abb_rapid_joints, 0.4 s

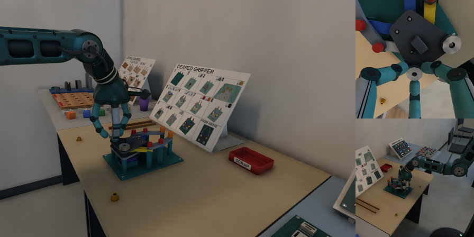R joints 2 8 85 8 -53 168, 501 -5 85, 1 0 -100, -99 -13 -1, 27, tips 0 -21 153, 18 11 153, -20 11 153. Torso joints 833. Base. Camera 203 -489 318, 73 61 -31, 66 -75 7
MoveAbsJ [2.3,8.5,84.7,7.9,-53.0,167.6], vmax, fine, tool0;
g_MoveTo 26.8;
Set_thumb [0.0,-21.5,153.0];
Set_index [18.3,10.6,152.8];
Set_middle [-19.5,11.3,152.5];
Set_torso [833.5];
Set_base [0.0,0.0,0.0];

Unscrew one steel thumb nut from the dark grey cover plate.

MoveAbsJ [2.8,8.4,84.6,10.4,-53.3,163.6], vmax, fine, tool0;
g_MoveTo 9.1;
Set_thumb [0.0,-15.1,150.9];
Set_index [12.0,7.1,150.3];
Set_middle [-13.3,8.3,150.8];
Set_base [-0.1,0.0,0.0];
